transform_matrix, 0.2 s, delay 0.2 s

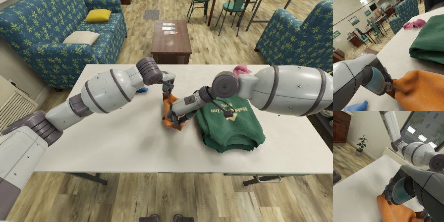R 490 -50 908, -2 17 -99, -8 98 17, 0, tips 19 51 153, 31 62 155, 6 61 153. L 712 -8 869, 2 -1 -100, -89 46 -3, 0, tips 21 -47 153, 30 -63 155, 6 -61 154. Base. Head 0 55. Camera 192 0 1423, 57 0 -82, 0 -100 0
right matrix: -0.997 -0.078 -0.019 0.490 -0.080 0.982 0.168 -0.050 0.006 0.169 -0.986 0.908; gripper: 0.000; thumb: 0.019 0.051 0.153; index: 0.031 0.062 0.155; middle: 0.006 0.061 0.153
left matrix: -0.461 -0.887 0.023 0.712 -0.887 0.461 -0.015 -0.008 0.002 -0.027 -1.000 0.869; gripper: 0.000; thumb: 0.021 -0.047 0.153; index: 0.030 -0.063 0.155; middle: 0.006 -0.061 0.154
base: 0.000 0.000 0.000
head: -0.001 0.961

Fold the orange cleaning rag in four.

right matrix: -0.997 -0.078 -0.020 0.490 -0.080 0.983 0.168 -0.050 0.006 0.169 -0.986 0.908; thumb: 0.023 0.067 0.147; index: 0.029 0.049 0.149; middle: 0.007 0.058 0.152
left matrix: -0.461 -0.887 0.021 0.712 -0.887 0.461 -0.014 -0.007 0.003 -0.025 -1.000 0.877; thumb: 0.023 -0.065 0.147; index: 0.029 -0.049 0.150; middle: 0.006 -0.058 0.152
head: -0.001 0.959
